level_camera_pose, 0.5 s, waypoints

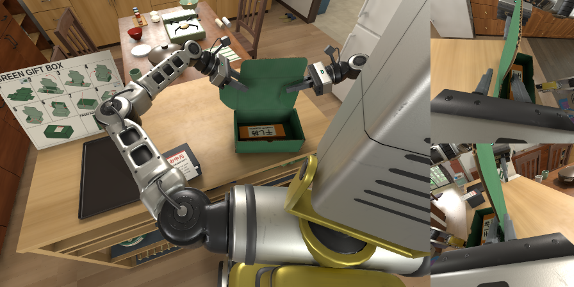R 235 475 570, -94 34 0, 0 0 100, 9. L 74 454 574, 81 58 0, 1 0 -100, 41. Base. Camera 662, -4 81 58, 100 5 0
R559619393406534500500500600009 L519613394581558500501500400041 B500500500

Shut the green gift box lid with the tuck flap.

R559619393406534500500500600000 L502616389577564501501500400041
